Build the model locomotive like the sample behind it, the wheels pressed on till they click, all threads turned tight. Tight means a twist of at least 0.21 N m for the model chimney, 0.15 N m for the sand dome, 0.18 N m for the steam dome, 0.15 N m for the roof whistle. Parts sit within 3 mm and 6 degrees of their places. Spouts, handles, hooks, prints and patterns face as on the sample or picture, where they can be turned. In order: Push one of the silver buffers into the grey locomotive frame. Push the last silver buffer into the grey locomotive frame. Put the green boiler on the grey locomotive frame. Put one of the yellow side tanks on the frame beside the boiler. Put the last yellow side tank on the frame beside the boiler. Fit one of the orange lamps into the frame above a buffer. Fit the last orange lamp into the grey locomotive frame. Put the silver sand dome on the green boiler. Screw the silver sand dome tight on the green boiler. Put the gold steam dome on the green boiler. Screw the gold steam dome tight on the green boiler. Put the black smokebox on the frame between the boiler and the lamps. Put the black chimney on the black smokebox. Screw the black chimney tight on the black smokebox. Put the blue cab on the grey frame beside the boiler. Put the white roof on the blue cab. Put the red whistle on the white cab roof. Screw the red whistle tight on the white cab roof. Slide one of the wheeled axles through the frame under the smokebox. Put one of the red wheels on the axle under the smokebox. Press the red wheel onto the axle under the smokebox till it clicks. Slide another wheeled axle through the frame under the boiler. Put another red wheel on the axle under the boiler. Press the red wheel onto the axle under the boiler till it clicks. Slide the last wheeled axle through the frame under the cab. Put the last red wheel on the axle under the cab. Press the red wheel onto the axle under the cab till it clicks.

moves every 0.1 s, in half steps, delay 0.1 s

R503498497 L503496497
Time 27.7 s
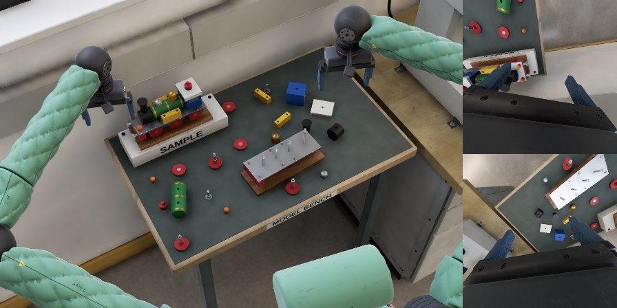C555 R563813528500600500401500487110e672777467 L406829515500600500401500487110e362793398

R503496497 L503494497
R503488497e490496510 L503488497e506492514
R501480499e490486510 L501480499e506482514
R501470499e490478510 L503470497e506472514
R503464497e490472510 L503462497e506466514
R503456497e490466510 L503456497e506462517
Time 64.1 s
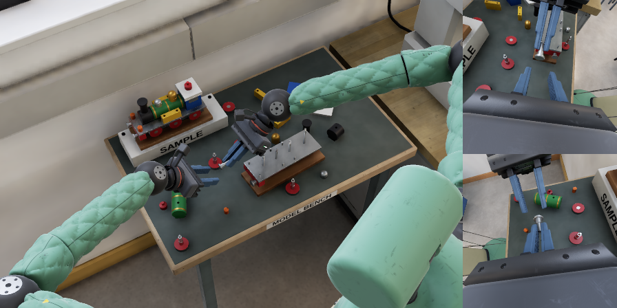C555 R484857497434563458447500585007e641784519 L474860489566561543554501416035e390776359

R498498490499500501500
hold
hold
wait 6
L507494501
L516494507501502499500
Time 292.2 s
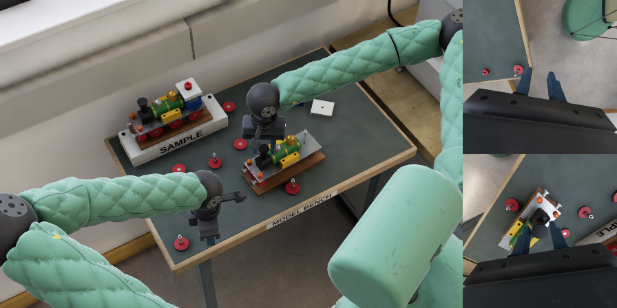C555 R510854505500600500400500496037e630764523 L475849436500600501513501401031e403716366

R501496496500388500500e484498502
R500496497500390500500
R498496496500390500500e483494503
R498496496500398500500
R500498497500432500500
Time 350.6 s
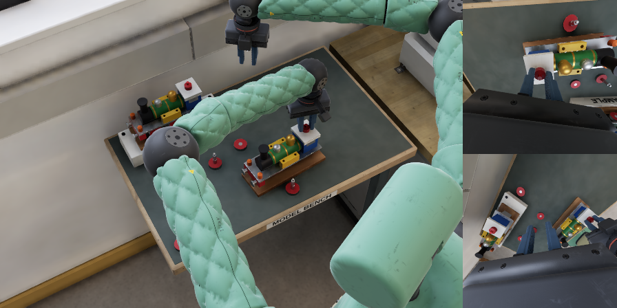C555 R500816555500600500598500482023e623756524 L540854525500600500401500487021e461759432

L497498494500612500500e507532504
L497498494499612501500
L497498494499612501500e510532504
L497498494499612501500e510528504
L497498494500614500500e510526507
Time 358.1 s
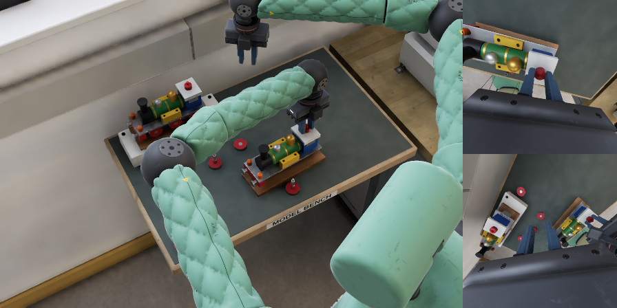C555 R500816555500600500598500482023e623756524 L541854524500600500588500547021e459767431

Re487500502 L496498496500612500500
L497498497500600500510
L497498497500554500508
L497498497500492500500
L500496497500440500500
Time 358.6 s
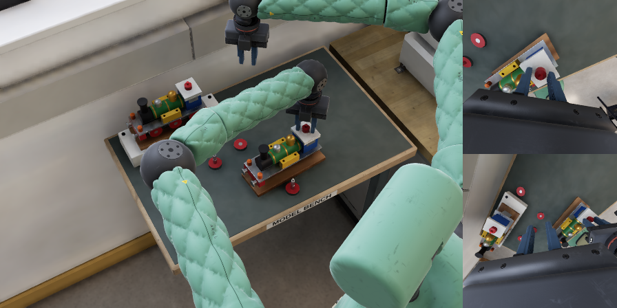C555 R500816555500600500598500482023e623756524 L540854524500600499597500478031e459768431

L501496496500408500500e517508508
Re486510503 L501496496501392501500
L500494497501388501500
L501498496500388500500e517510508
L500496497500390500500
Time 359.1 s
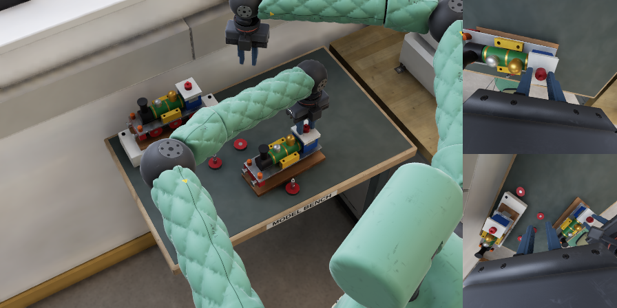C555 R500816555500600500598500482023e623756524 L540854524500600500581500559029e459768431

L500496497500390500500e516508507
L498496496500390500500
Re486508503 L498496496499390501500e517506508
L500498497499390501500
L501496499501388501500e517502508
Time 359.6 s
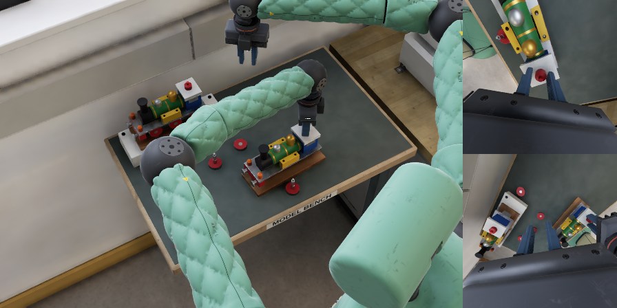C555 R500816555500600500598500482023e623756524 L540854524500600499495501600029e459766431

L500496497501390501500
Re487508502 L500494497500390500500e517502508
L498496496500388500500
L498498496501390501500e516504507
Re487498502 L500496497500388500500e517502508
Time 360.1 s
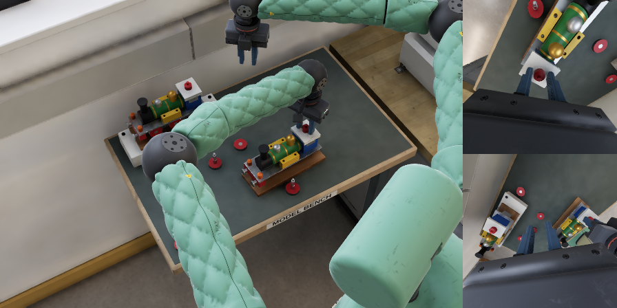C555 R500816555500600500598500482023e623757524 L540854524500600499413500550029e460763432

L501496496500390500500
L501498496500388500500e520504508
L500494497501390501500
L500496497500390500500
L500494497500388500500e517502508
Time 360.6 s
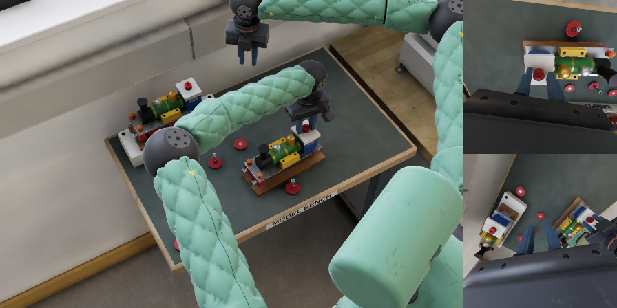C555 R500816555500600500598500482023e623757524 L540854524500600500411499455029e462759432

L501498496500390500500
L501496496501390501500e521498509
L500500494500390500500e523502511
L499494499500388500500
L499496499501396501500e520502508
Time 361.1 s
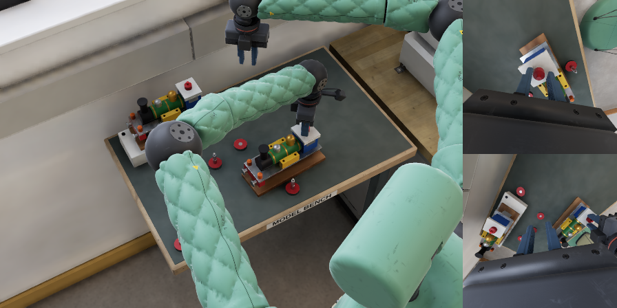C555 R500816555500600500598500482023e623755524 L540854524500600499489499401029e463755432

L500496497501432501500
hold
hold
hold
L498496496500516500482
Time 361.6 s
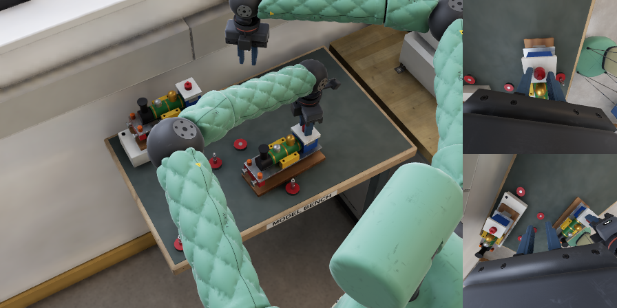C555 R500816555500600500598500482023e623755524 L540854524500600500528500404029e464752433

L500498497500536500500e509526505
Re486514503 L500498497500568500500
L501498496500594500500e506538506
L501498496499608499500e504540504
L501498493499612499500
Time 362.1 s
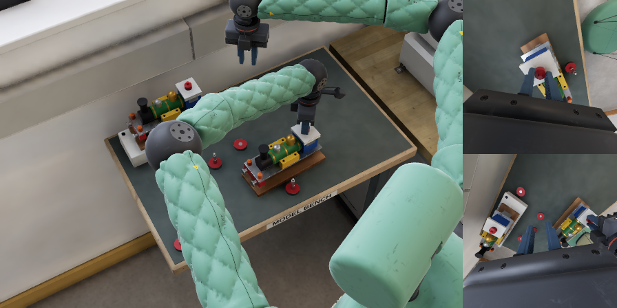C555 R500816555500600500598500482023e623756524 L540854525499600500475500403021e463754432

L501498493499610499500e503538503
L501498493499612499500
L500498492499614499500e509534505
L500498492499612499500
L500498492499614499500e507536504
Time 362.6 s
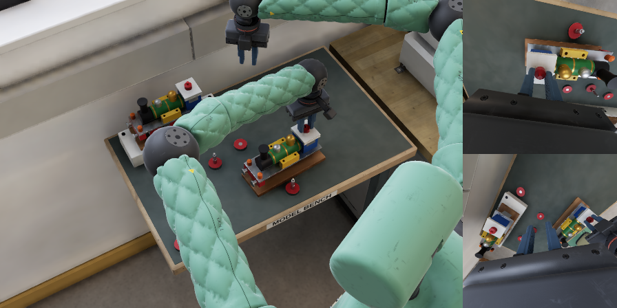C555 R500817555500600500598500482023e623756524 L540854525500600500405500467021e462759432

Re486510503 L498498490499612499500
L498498490497610500500e510532504
L497498492499612501500e510532504
L496498490499612501500e512528508
L496498490499612501500e513526507
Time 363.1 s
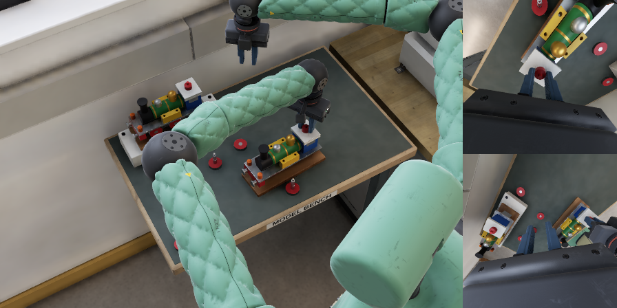C555 R500816555500600500598500482023e623756524 L541854525500600500421500561021e460763432

L494498492499612501500e513522507
L494498492499612501500e513522507
Re486512503 L493498493499614501500e514526505
L493498493499610501500e513524507
Re487500502 L494498494499612501500e516522504
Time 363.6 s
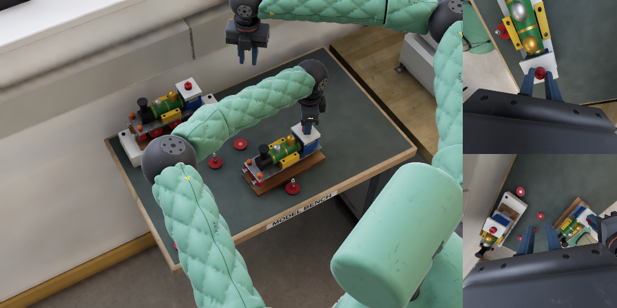C555 R500816555500600500598500482023e623757524 L541854524501600500509500600021e460765431

L493498496499610501500e516526507
L493498496500614500500e513524504
Re486510503 L493498496501612501500e511522505
L494498497501612501500e513520507
Re486518503 L494498497500612500500
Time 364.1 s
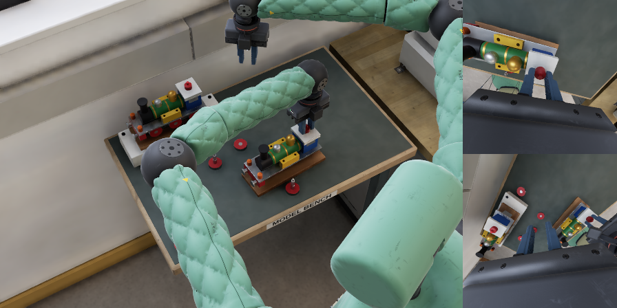C555 R500816555500600500598500482023e623755524 L541854524500600500588500547021e459767431

L496498499500610500500
L496498499500602500510
L496498499501552501508
L499498499501494501500
L500496497501440499500e513510507
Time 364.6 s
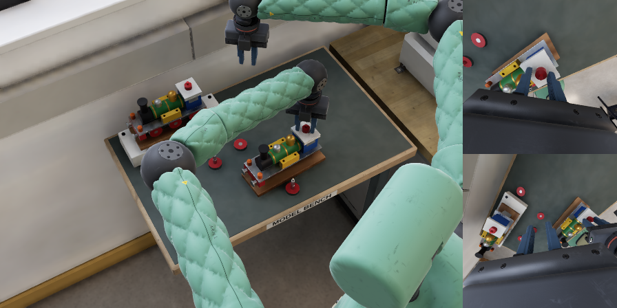C555 R500816555500600500598500482023e623756524 L540854524499600499597500477031e459769431

Re490508502 L501496496501406499500
L500494497501390501500
L501494496500390500500
L500500494500388500500e517514508
Re483508503 L498498496500390500500
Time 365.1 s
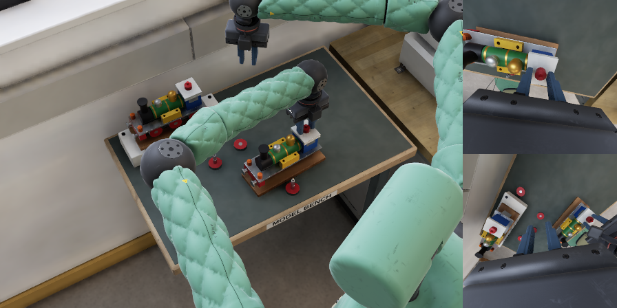C555 R500816555500600500598500482023e623756524 L540855524500600499581500559029e459768431

L501496499501390501500e519502509
Re483516503 L500500497499390501500
L501492499499390501500
L500494497500388500500
L500500494501388501500e511512505
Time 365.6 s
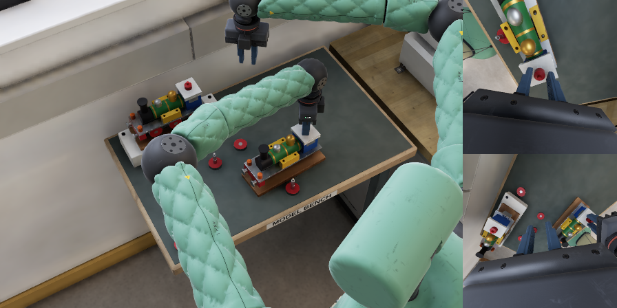C555 R500816555500600500598500482023e623756524 L540854524500600499495501600029e460765432

L498494496501390501500
L500494497500390500500e516506509
L500498497500390500500
L500498497500390500500e519502507
L501498496500388500500
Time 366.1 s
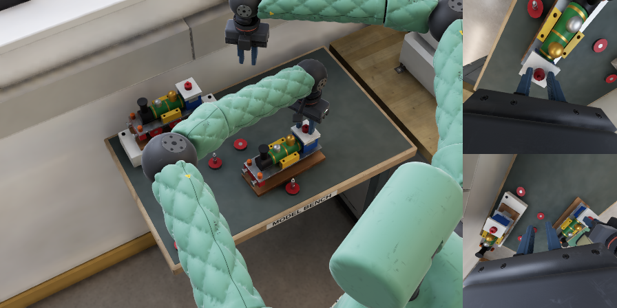C555 R500816555500600500598500482023e623756524 L540854524500600499414500551029e460763432

L500494497501388501500e516504507
Re486508503 L498494496501388501500e516504507
L498496496500388500500e521498509
Re487512502 L501500496500392500500
L501494499500390500500
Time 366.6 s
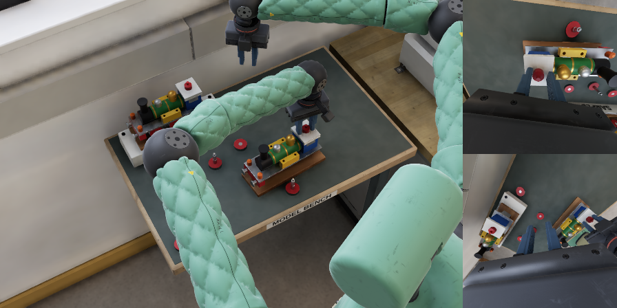C555 R500817555500600500598500482023e623757524 L540855524500600499411500455029e461760432

L500494497501390501500
L498500496500388500500e519510509
L500496497500390500500
L500496497500390500500e519500507
L501496496501398501500
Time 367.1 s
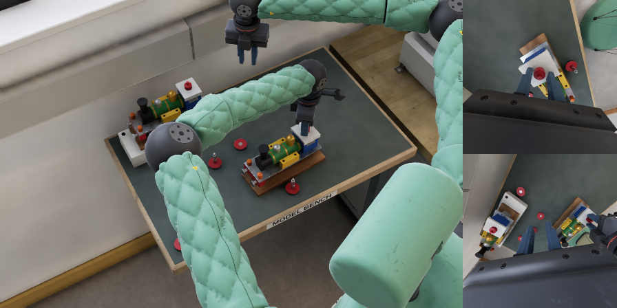C555 R500816555500600500598500482023e623756524 L540854524500600499490499401029e463756432

L500496497501434501500
L500496497
L498496496
hold
L500496497500502500482
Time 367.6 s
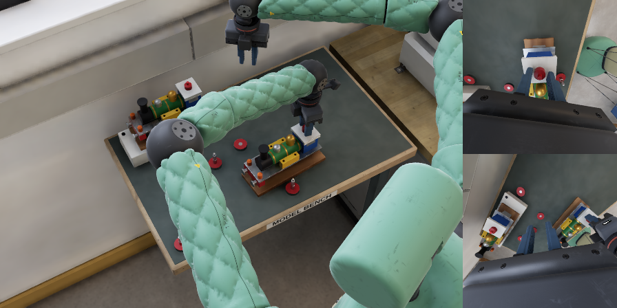C555 R500816555500600500598500482023e623756524 L540854524500600499528500404029e464753433

L500496497500516500500e513520507
L501496496500534500500
L501498496500566500500e509528505
L501498496500594500500
L500498494499608499500e504538504
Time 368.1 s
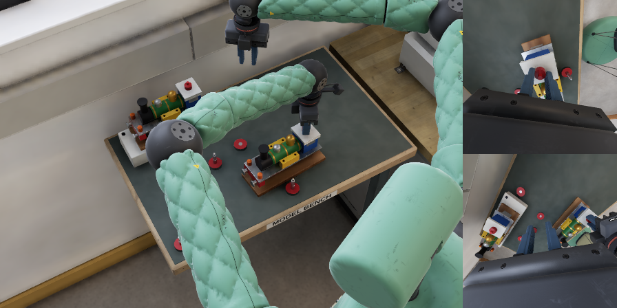C555 R500816555500600500598500482023e623756524 L540854525499600500495500400021e464754433

L500498494499612499500
L501498493499612499500e503540503
L501498493499614499500
L500498492499614499500e510534507
L500498492499612499500
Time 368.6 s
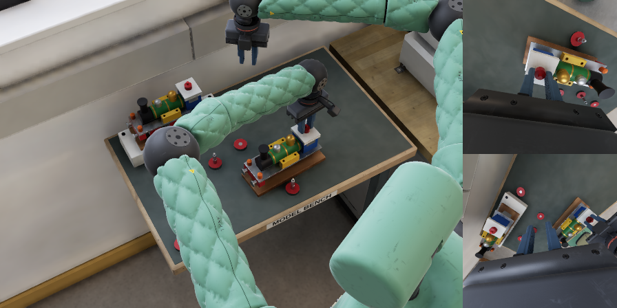C555 R500816555500600500598500482023e623755524 L540854525500600500414500450021e462759432

L500498492499610499500e507534504
Re486512503 L498498490499612499500
L497498492499610499500e513528507
L497498492499610501500e510530504
L497498492499612501500e511528505
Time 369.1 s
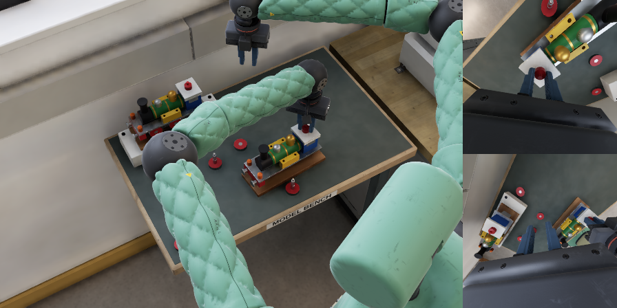C555 R500817555500600500598500482023e623756524 L541854525500600500410500545021e460763432

L497498492499612501500e511526505
L494498492499610501500e513524507
Re486510503 L494498492499610501500e511526505
L494498494499612501500e511524505
Re487504502 L494498494499614501500e514526502
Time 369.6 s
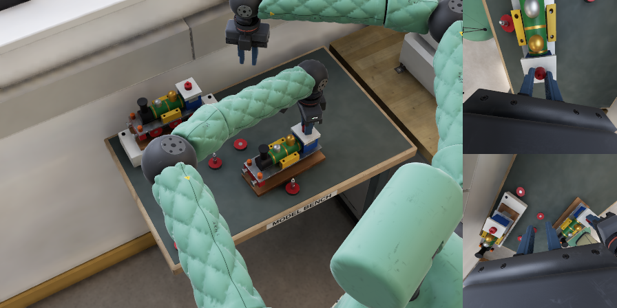C555 R500816555500600500598500482023e623757524 L541854525500600500489500599021e460765431

L494498494499610501500e514524505
L494498494499610501500e516520507
L493498496500612500500e513526507
L494498497500612500500e513526504
L494498497500612500500
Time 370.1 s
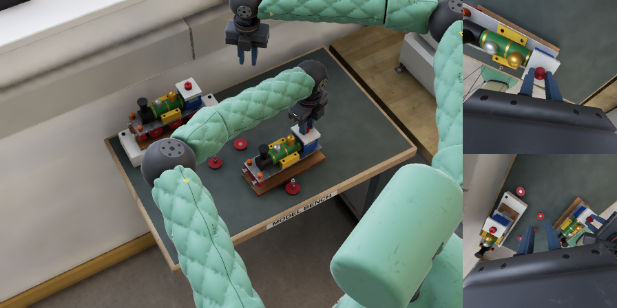C555 R500817555500600500598500482023e623756524 L541855524500600499578500563021e459767431

L494498497500610500500e516516507
L496498499500614500500
L496498499500602500510
L497498497500552500508
L497498497501494501500e516506507
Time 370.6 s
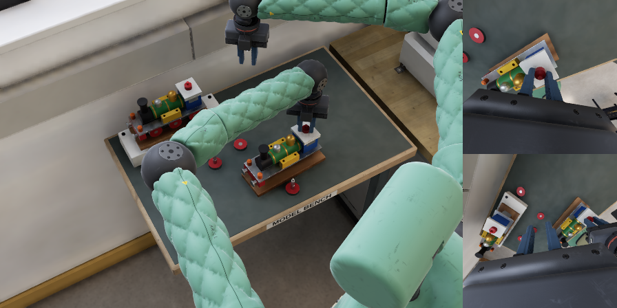C555 R500816555500600500598500482023e623756524 L540855524500600499597500477023e459770431

L500496497501440501500e516506507
L501494496501408501500e517504508
L501496496500392500500
L500492497500390500500e516504507
L498498496500388500500e516506507
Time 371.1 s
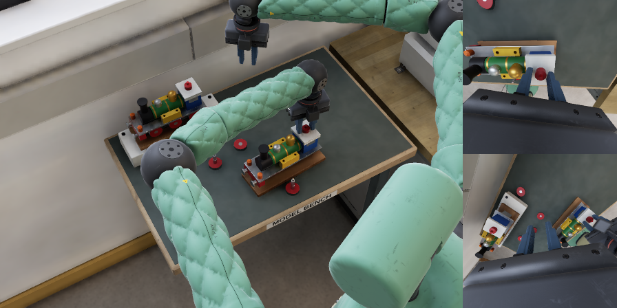C555 R500816555500600500598500482023e623756524 L540854524500600499591501541029e459768431

L500496497501388501500
L500498497501388501500e517512508
L500498497500390500500
L500496497500388500500e514506505
L500496497500390500500
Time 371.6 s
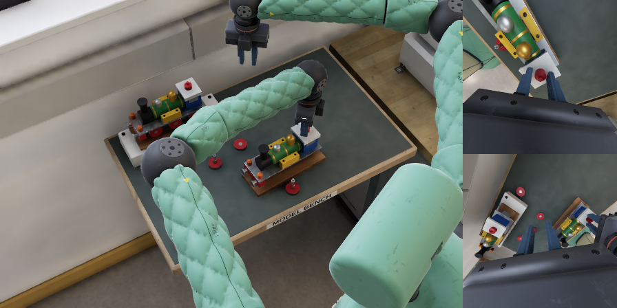C555 R500816555500600500598500482023e623756524 L540855524500600499514501599029e459767431

L501496496501390501500e517502508
L498496496501388501500
L500494497500390500500e516506509
L500496497500388500500
Re486508503 L500498497500390500500e520504508
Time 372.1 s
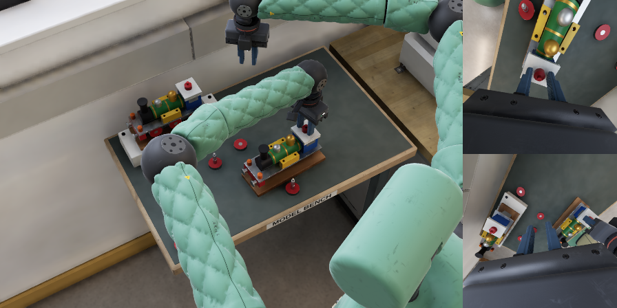C555 R500816555500600500598500482023e623756524 L540854524500600499425500566029e460764431

L498498496500390500500
Re486510503 L500496497500388500500e519502507
L501496496500390500500
L500494497501388501500e521498509
L498496496501388501500
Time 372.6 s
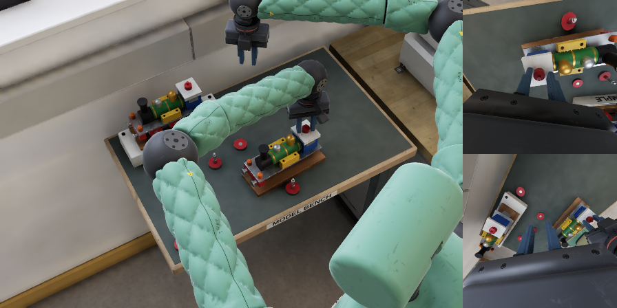C555 R500816555500600500598500482023e623757524 L540855524500600499404500474029e461761432

L501496496500390500500e521500509
L501496496500390500500
L500496497500388500500
L500498497500390500500e521502509
L500496497500390500500
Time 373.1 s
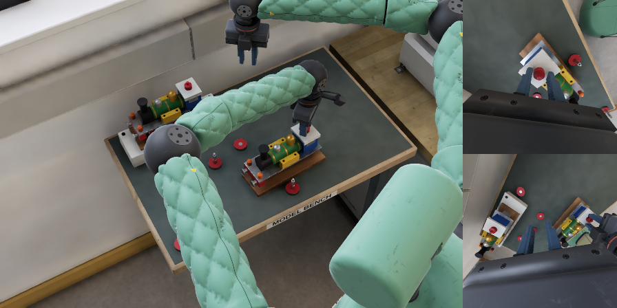C555 R500816555500600500598500482023e623757524 L540855524500600499470499405029e462757432

L500496497501398501500
L498498496501434501500
L498496496500474500500
hold
L500496497
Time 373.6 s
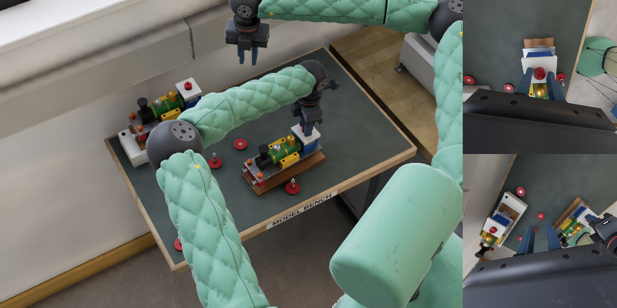C555 R500816555500600500598500482023e623757524 L540855524500600499529499404029e464754433

hold
hold
hold
L501496496
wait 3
L500496497500516500482e511518505
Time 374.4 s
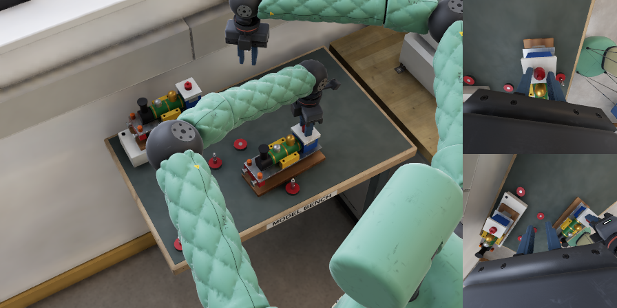C555 R500816555500600500598500482023e623757524 L540855524500600499528499404029e464754433

L500496497500536500500
L500498497500566500500e510524504
L500498494500594500500
L500498494500608500500e504536504
L500498494499612499500
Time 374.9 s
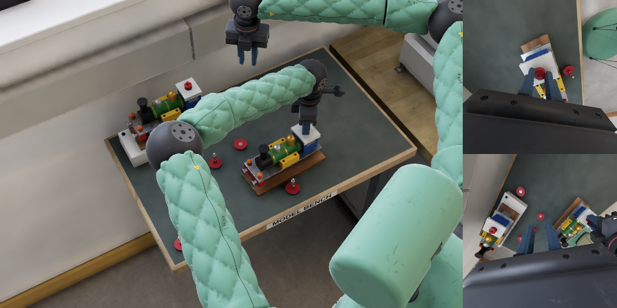C555 R500817555500600500598500482023e623757524 L540854525500600499485499401021e463755432

L500498494499614499500e506540506
L500498494499614499500
L500498494500610500500e507534504
L500498494499606499500e511530505
L500498494499584499500
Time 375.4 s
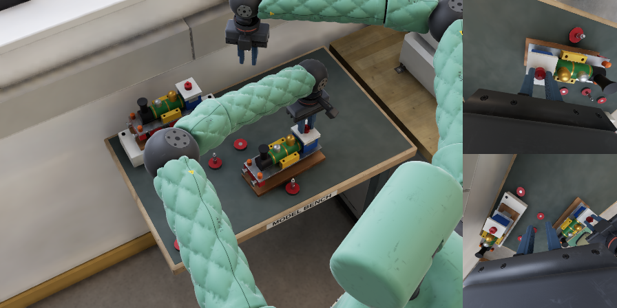C555 R500816555500600500598500482023e623756524 L540854525499600500409499459021e461760432

L500498494500554500500
L498498493500540500500
L498498493500538500500
L498498493499538499500e511522505
L498498493499542499500
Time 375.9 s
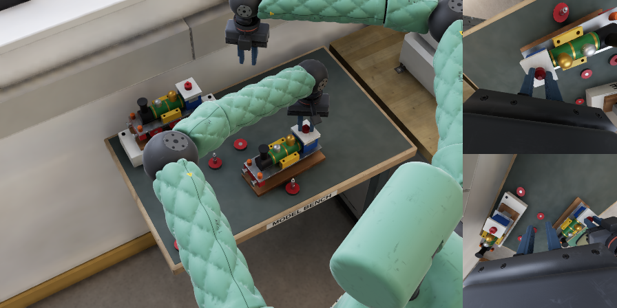C555 R500816555500600500598500482023e623756524 L540854525500600500401500512021e461762432

L498498493500566500500e511524505
L498498493500594500500e510528507
L498498493497608500500
L498498493499610501500e513524507
L498498493500610500500
